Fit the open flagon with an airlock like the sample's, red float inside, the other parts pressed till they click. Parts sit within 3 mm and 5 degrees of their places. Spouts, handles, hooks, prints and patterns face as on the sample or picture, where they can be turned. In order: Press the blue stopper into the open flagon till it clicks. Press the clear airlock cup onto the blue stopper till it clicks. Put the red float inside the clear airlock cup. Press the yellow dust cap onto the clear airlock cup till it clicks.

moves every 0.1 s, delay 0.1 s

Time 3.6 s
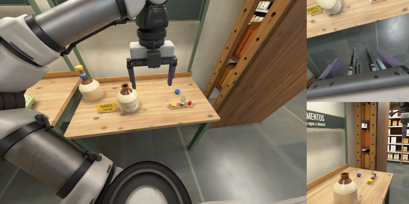C546 R498556319500600500598500517110e429531273

hold
B504498498
B515493492
B529486484
B542480478
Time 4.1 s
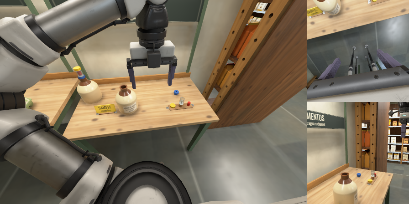C546 R498555319500600501598500517110e429531274

B549476475
B550475474
B546477475
B538482480
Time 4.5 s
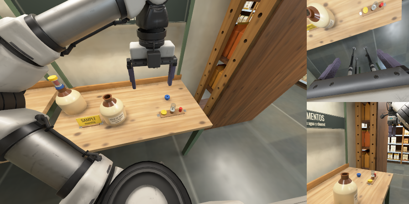C546 R498556319500600500598500517110e427531269

B525488487
B510495494
hold
hold
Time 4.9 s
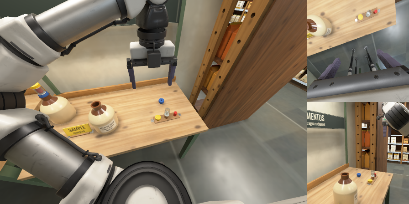C546 R498556319500600500598500517110e429531273

hold
hold
hold
hold
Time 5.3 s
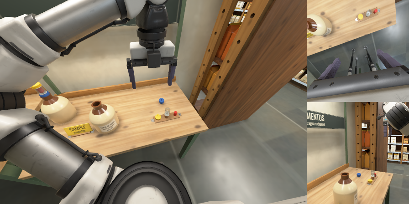C546 R498556319500600500598500517110e429531273

hold
hold
R501508503500500500460
R502517508500500500460
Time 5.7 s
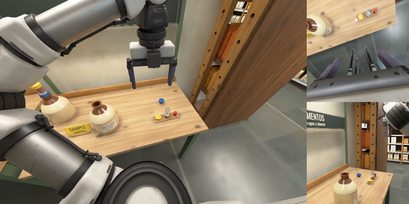C546 R498556319500600500598500517110e429531273

R504526521500500500460
R507530533500500500463
R509530542e510507527
R511528547e514506529
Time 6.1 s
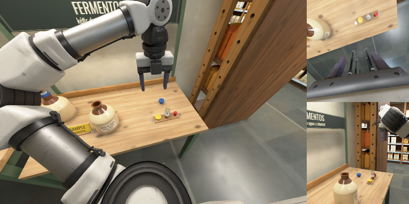C546 R500567330500600500598500517067e429535279

R511527549e516508532
R511526550e517511533
R511526550e519511532
R511526549
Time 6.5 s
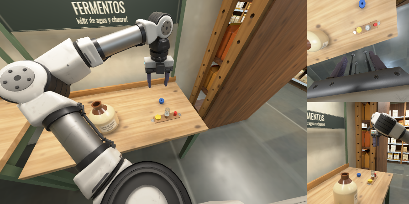C546 R504578350500600499598500518066e436538293

R510527549
R510528549
R511530548
R511531546
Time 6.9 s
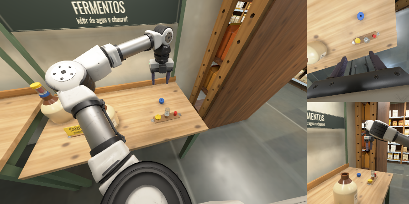C546 R508592373500600499598500518066e447546309

R510534545
R509536543
R508538541
R508541538
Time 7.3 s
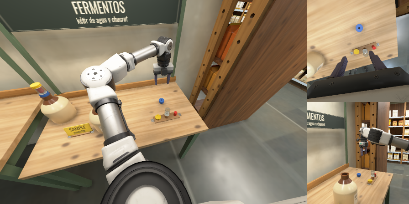C546 R511605389500600499598500518066e455553318

R508544534
R507547531
R505550526
R504552520
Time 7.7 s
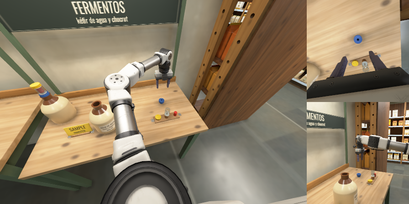C546 R514624403500600499598500518066e466565326

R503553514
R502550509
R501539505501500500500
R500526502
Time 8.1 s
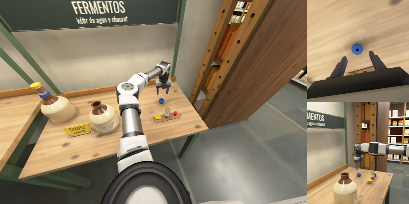C546 R515646408500600499598500518066e472577330

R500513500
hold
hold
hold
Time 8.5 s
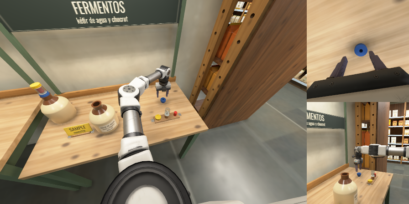C546 R515651409500600500598500518066e473581330

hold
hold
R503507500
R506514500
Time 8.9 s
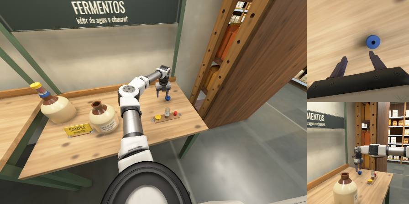C546 R515651409500600500598500518066e473581330

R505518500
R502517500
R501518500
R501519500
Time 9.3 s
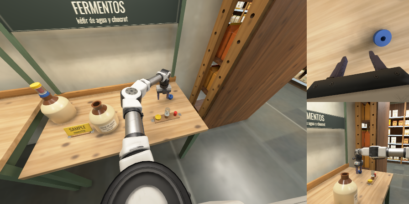C546 R517658409500600500598500518066e475584331

R501513500
R500505500
hold
R499500500500501500469
hold
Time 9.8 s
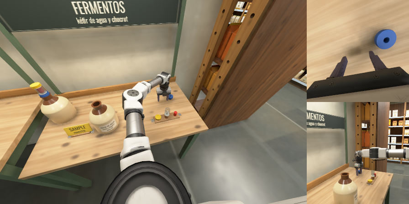C546 R517663409500600500598500518066e476587331

R500500500500500500500
hold
hold
hold
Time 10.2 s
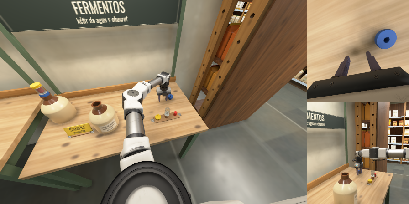C546 R517663409500600500598500517042e476587331

hold
hold
R500495500500500500531
R500490500
R500483500
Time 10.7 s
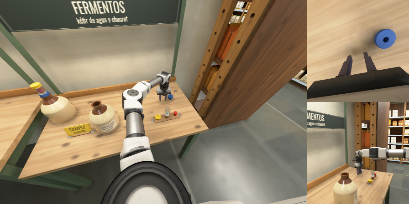C546 R517661409500600500598500517035e475586331

R500479500
R500481500
R500487500
R500493500
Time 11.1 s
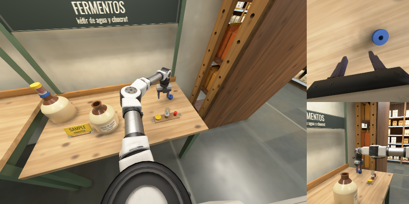C546 R517654409500600500598500517066e475583331

hold
hold
hold
B503498498
B513491491
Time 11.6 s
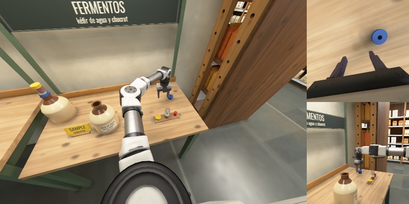C546 R517653409500600500598500517066e474582330

B525483484
B530479480
B524483484
hold
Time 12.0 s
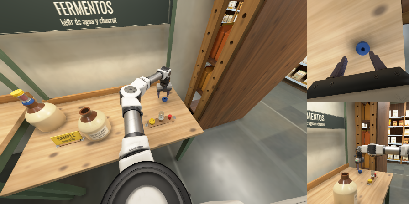C546 R517653408500600499599500517066e472581328

hold
hold
hold
hold
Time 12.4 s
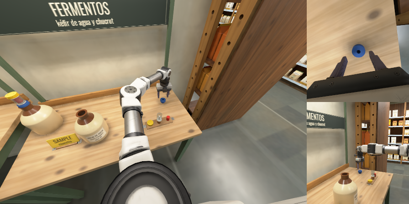C546 R517653409500600500598500517066e475582331

hold
hold
hold
R500502500
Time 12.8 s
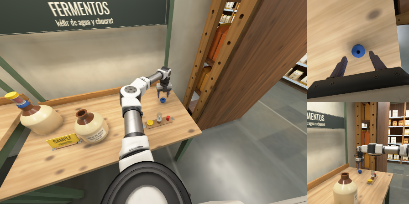C546 R517653409500600500598500517066e474582331

R501510500
R501519501
R501523501
R501521500
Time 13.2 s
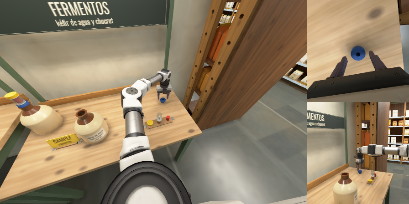C546 R517658409500600500598500517066e475584331

R500513500
hold
hold
R500500500500500500469
hold
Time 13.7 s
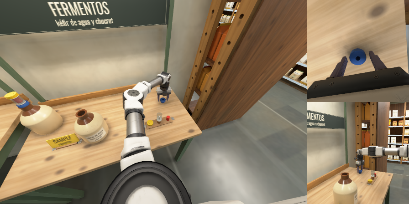C546 R517663409500600500598500517066e476587331

hold
hold
hold
hold
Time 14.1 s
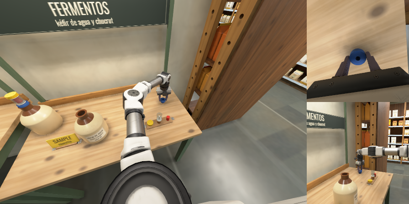C546 R517663409500600500598500517047e476587331

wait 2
R500491500500498500500
R499481499500497500500
R494467497500496500500
R489457493500495500500
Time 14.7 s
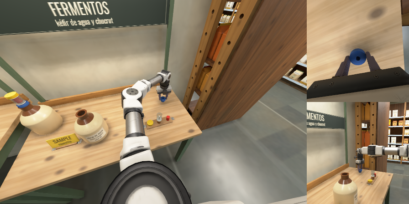C546 R517657409500600500598500520047e475585331

R482454488500494500500
R475456484500493500500
R468460481499493500500
R465463478499493499500
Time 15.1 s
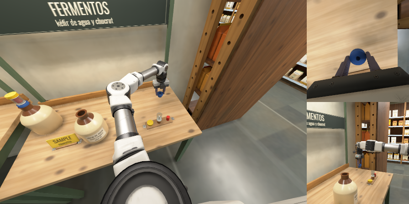C546 R507636402500600500595500530047e460571325

R463468476499492500500
R461470476499492500500
R459472475499492500500
R459474475500492500500
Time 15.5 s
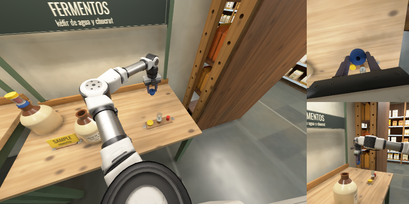C546 R493625393500600500592500540047e448565317

R458476474500491500500
R457477474499491500500
R456480473499492500500
R457481473499493500500
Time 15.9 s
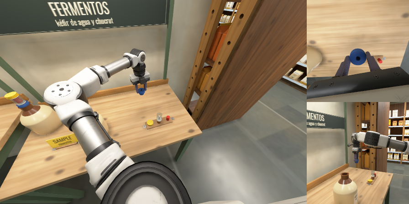C546 R475614381500600500586500551047e435558303

R456482473499492500500
R456482473500492500500
R456483473500493500500
R455484473500494500500
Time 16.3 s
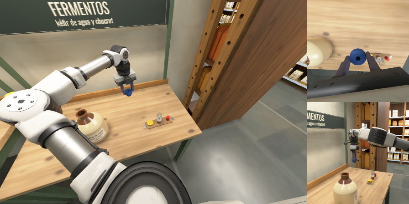C546 R454606367500600500579500561047e423553283

R455486472499494500500
R455487472499494500500
R454487472500495500500
R454488472500496500500
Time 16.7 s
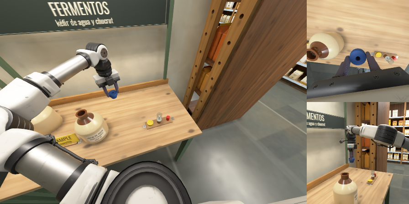C546 R435600355500600500574500568047e417551267

R454490472
R454491472
R454493472
R454496472
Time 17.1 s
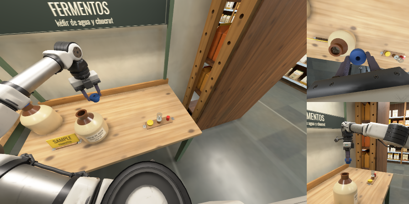C546 R418596343500600500573500569047e414551256

R458500474
R465504479
R478510487
R490513494
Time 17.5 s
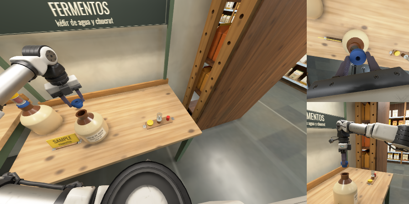C546 R402597333501600500572500569047e413553246

R497510499
hold
R501500500
hold
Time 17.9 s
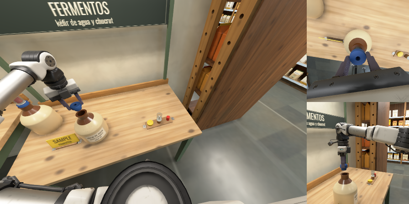C546 R401600332500600500572500569047e412555244

hold
hold
R501505498
R502510496e500500494
R502513497e499503496
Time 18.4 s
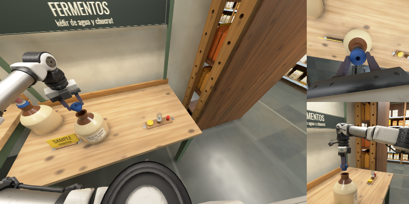C546 R401602332500600500573500569047e412556244

R501512499e499504496
R501514499e498507499
R500515499e498507498
R500515500
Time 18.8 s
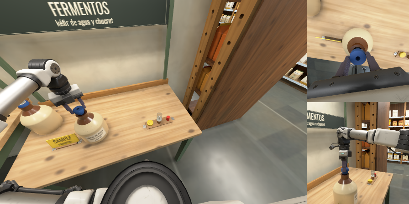C546 R402607331500600500572500569047e412557242

R500514500
R500514500
R500513500
R501512499
